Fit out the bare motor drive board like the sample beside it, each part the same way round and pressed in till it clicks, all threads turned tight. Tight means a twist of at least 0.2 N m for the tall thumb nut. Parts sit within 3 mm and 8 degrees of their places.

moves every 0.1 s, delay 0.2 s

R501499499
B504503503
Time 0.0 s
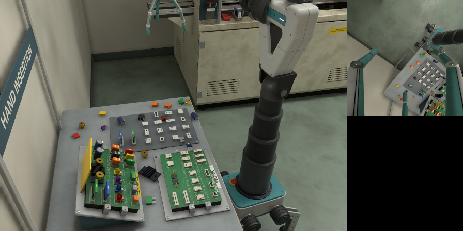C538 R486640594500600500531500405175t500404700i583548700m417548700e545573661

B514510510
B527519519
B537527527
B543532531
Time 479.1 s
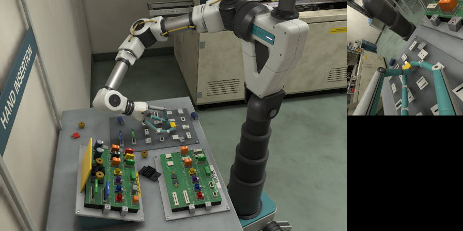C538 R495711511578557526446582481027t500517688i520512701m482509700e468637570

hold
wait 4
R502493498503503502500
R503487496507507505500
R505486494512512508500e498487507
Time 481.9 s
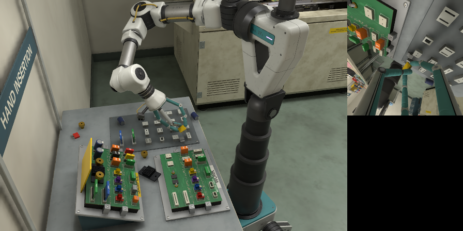C538 R505705494558581497494508600027t500517688i520512701m482509700e469622581

R509496488514534502500
R509496489513534501500
R510496489513534500500
R510496489512535500500
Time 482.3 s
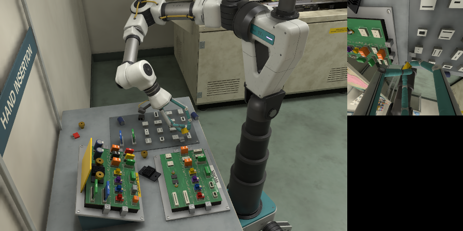C538 R507704490553584490530493595027t500517688i520512701m482509700e469619583

R510496489512535499500e502493506
R509497489511535499500e501490505
R509497489510535498500e502493505
R509497488509535497500e502494505
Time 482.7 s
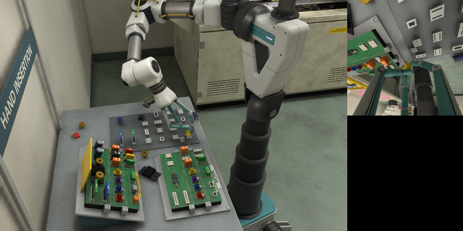C538 R510703486547586482563481575027t500517688i520512701m482509700e469617584

R510496488509535496500
R510496489508535496500
R510497489508536495500
R510497489507536494500
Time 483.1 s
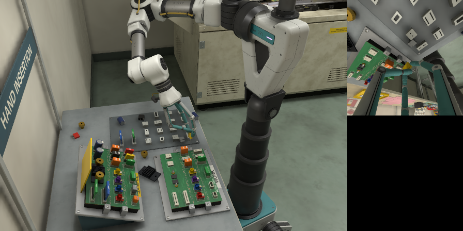C538 R512703482541588475586472543027t500517688i520512701m482509700e469615584

R510497489507536493500
R509497488506535493500
R510497488506535492500e499495499
R510497488505535492500e499496499
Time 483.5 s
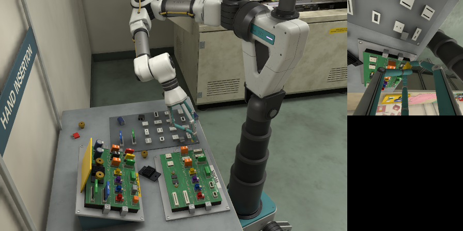C538 R514702478535588467593465504027t500517688i520512701m482509700e469614584

R510497489504535491500
R510497489504535490500
R509497489503535489500
R510497488502534489500
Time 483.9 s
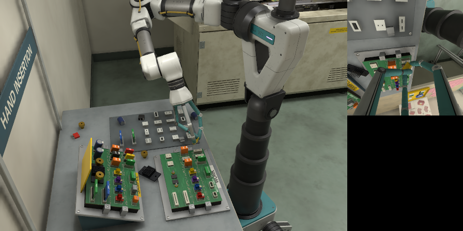C538 R516701474528587460585458467027t500517688i520512701m482509700e468613583

R509497489502533489500
R508497491501526491500e501506500
R506498493501520493500e500503501
R505498495500515495500e502505503
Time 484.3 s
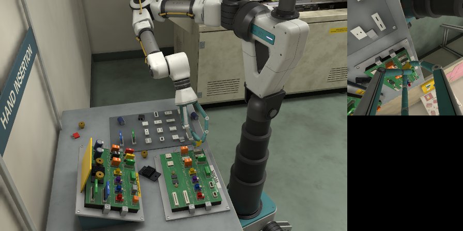C538 R518701470522586453561451438027t500517688i519512701m482509700e468615582

R506498494500512495500e507522509
R506498495500511495500e516546518
R506499495500510495500e525565522
R504499497500510496500e533573524
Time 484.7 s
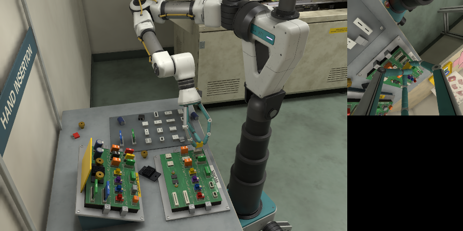C538 R519700468518584450544447427027t500517688i519512701m482509700e468618581

R503499497499510497500e539574521
R502501498499511497500e543570518
R501510499500510497500e537553515
R501517499500507498500
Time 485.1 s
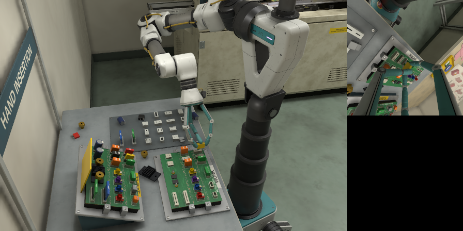C538 R521700467517584448533445423027t500517688i519512701m482509700e476639586

R501516499500504499500
R501510499
hold
hold
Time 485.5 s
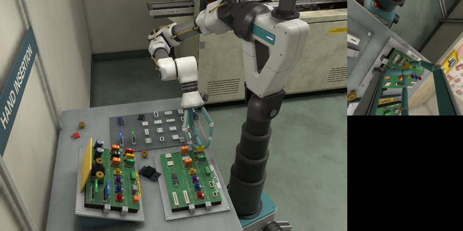C538 R521704466515583446525444421027t500517688i519512701m482509700e485654589

hold
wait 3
R499500499501501494500
R497500498503501488500
R495500498504501483500
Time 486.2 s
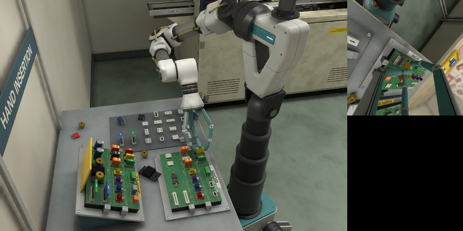C538 R521705466515583446524444421027t500517688i519512701m482509700e486654590

R495500498503501482500
R497501498502501486500
R499502499
hold
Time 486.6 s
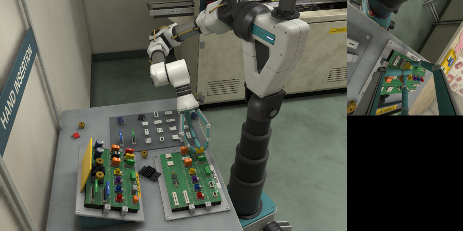C538 R520705466527582449515444418027t500517688i519512701m482509700e486654590

R501502499
R501501499
R500500499
R499499499
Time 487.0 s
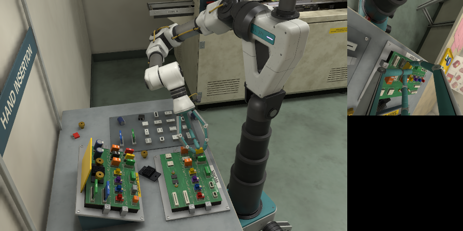C538 R520706466532580449510444418027t500517688i519512701m482509700e486654590

hold
R500499499
R501500499500500501500
R503500500499500504500
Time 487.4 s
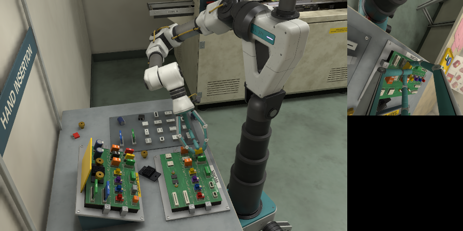C538 R519706466532580449510444418027t500517688i519512701m482509700e486654590

R505501500499500508500
R506502501498500511500
R507502500498500513500
R508502501498500514500
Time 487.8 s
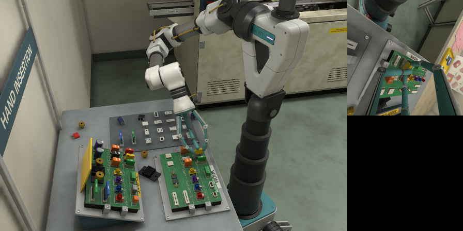C538 R519706466530581449512444418027t500517688i520512701m483509700e487654590

R508502501498500513500
R506503500
R503503499
hold
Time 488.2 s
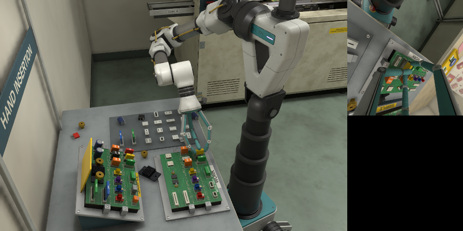C538 R520707466518583447520444420028t500517688i520513701m483511700e487655590

hold
hold
Rt500499501i504502500m494503500
Ri505503500
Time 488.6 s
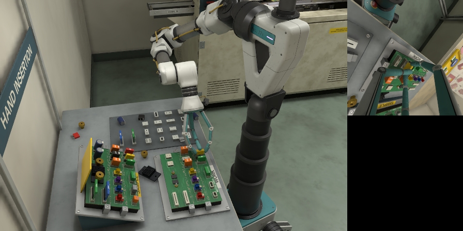C538 R521707466515583446522444420029t500518688i519514701m482511700e487656590

Rt500498502i507503500m495503499
Rt500496503i503501500m495503500
Rt500494503i498499500m499501500
Rt500492504
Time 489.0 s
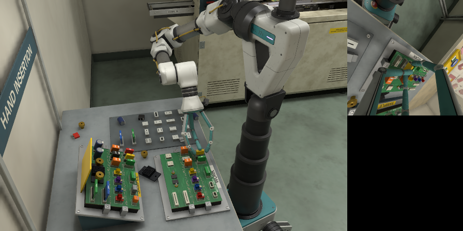C538 R521708466515583446522444420037t500519687i524517701m477514700e487656590

Rt500492504i497498500
Rt500491504i498499500
R501502500501500499500
Rt500492504
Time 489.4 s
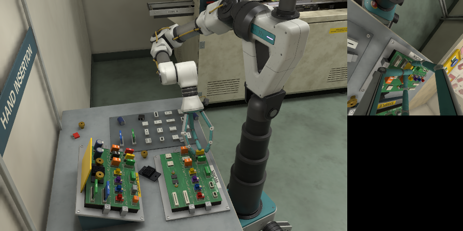C538 R521708466515583446522444420036t500518688i522515701m476515700e487656590

R501502499
Rt500495504
Rt500496504
Rt500497503
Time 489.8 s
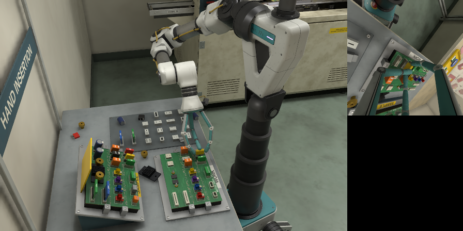C538 R521708466515583446522444420035t500517688i522515701m476515700e487655591

Rt500496503
Rt500495503
R502502499t500493503
R502504500t500492503
R502506500t500491503
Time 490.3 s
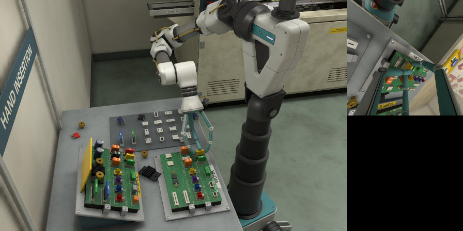C538 R521708466516583446522444420036t500518688i522515701m476515700e487656590

R502508500t500491504
R502508500t500489506
Rt500487509
Rt500488509
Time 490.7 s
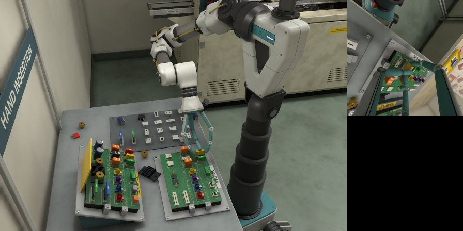C538 R521708466516583446522444420036t500519686i522515701m476515700e488656591

hold
Rt500485510
Rt500482510
R502506499t500479511
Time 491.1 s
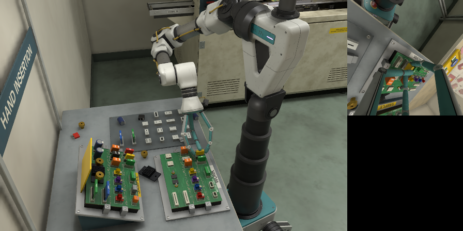C538 R521709466515582445522443421037t500520686i522515701m476515700e488656591

R502508499t500476511
R502510500
R502513500t500476511
R502514501t500477511
R502513500
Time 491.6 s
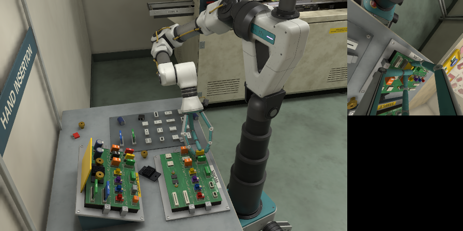C538 R521708466515582445522443421036t500519687i522515701m476515700e488656591

R502512500t500476511
Rt500477511
Rt500478511
Rt500478511
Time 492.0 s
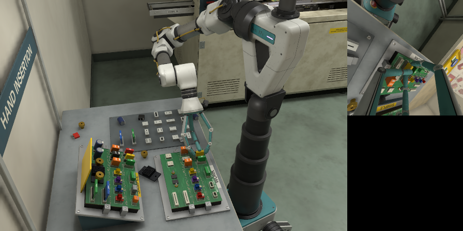C538 R521710467516582445522443421035t500518687i522515701m476515700e489656592

hold
R502506499
R502500499t500479511
R501490502
R498479508503501500500
R489476520505502500500t500484508
